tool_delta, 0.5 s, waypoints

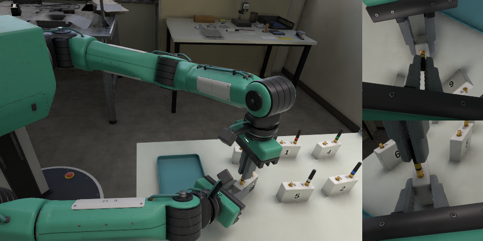R 177 477 391, 71 33 62, 66 0 -75, 25. L 183 418 395, 0 100 0, -37 0 93, 7. Camera 517, 4 57 82, 100 -7 0

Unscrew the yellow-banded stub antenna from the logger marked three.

R500501501500500500476 L501500497499500374493
